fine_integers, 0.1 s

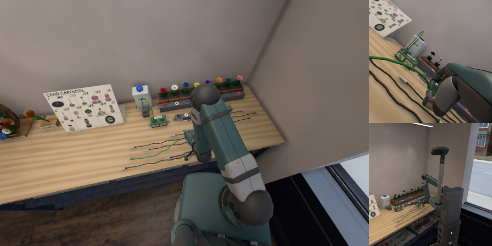R 414 244 80, 36 28 -89, 79 42 45, 1, tips 17 35 105, 19 57 108, 7 45 64. Base. Head 10 57. Camera 9 185 893, 53 9 -84, 17 -99 0
41437,24366,8004,14617,25006,6444,103,1724,3482,10537,1943,5709,10787,670,4461,6370,0,0,0,1719,9980

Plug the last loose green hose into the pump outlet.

43079,27269,9118,16917,24914,8437,10,1896,4835,9823,2120,4337,9917,670,4394,6442,0,0,4,1717,9979
